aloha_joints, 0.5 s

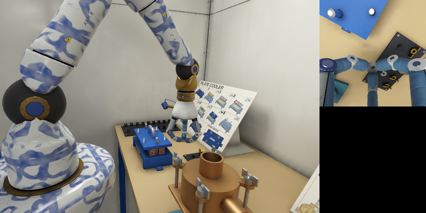R joints 6 25 3 115 -2 40 15, 472 -24 954, 1 -1 -100, 96 -28 1, 16, tips 0 -16 132, 13 7 133, -14 8 133. Torso joints 575. Base. Camera 53 -462 1232, 56 79 -25, 82 -57 2
[0.098, 0.428, 0.050, 2.003, -0.041, 0.705, 0.259, 0.11, 0.000, -0.016, 0.132, 0.013, 0.007, 0.133, -0.014, 0.008, 0.133, 0.575, 0.000, 0.000, 0.000]

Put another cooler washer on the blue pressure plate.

[-0.070, 0.369, 0.081, 2.057, -0.046, 0.717, 0.460, 0.00, 0.000, -0.014, 0.130, 0.008, 0.005, 0.129, -0.009, 0.005, 0.129, 0.575, 0.000, 0.000, 0.000]
